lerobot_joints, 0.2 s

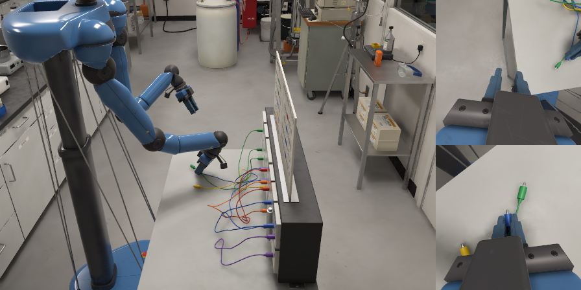R joints -26 21 59 25 -96 -123, 407 50 21, -43 27 -86, 53 85 0, 13. L joints 39 -6 126 28 -104 -54, 407 353 198, 45 -21 -87, -42 -91 1, 28. Torso joints 809. Base. Camera 366 -1627 1094, 7 87 -49, 100 -9 -3
{"right_j1.pos": -26.0, "right_j2.pos": 21.0, "right_j3.pos": 58.7, "right_j4.pos": 25.3, "right_j5.pos": -96.2, "right_j6.pos": -123.0, "right_grip.pos": 14, "left_j1.pos": 39.2, "left_j2.pos": -6.2, "left_j3.pos": 125.7, "left_j4.pos": 27.6, "left_j5.pos": -104.0, "left_j6.pos": -53.5, "left_grip.pos": 29, "t1.pos": 808.8, "forward.pos": 0.0, "left.pos": 0.0, "turn_left.pos": 0.0}

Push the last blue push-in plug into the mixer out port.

{"right_j1.pos": -26.0, "right_j2.pos": 19.9, "right_j3.pos": 61.3, "right_j4.pos": 25.4, "right_j5.pos": -96.6, "right_j6.pos": -122.9, "right_grip.pos": 0, "left_j1.pos": 39.2, "left_j2.pos": -6.2, "left_j3.pos": 125.7, "left_j4.pos": 27.6, "left_j5.pos": -104.0, "left_j6.pos": -53.5, "left_grip.pos": 29, "t1.pos": 808.9, "forward.pos": 0.1, "left.pos": 0.0, "turn_left.pos": 0.0}
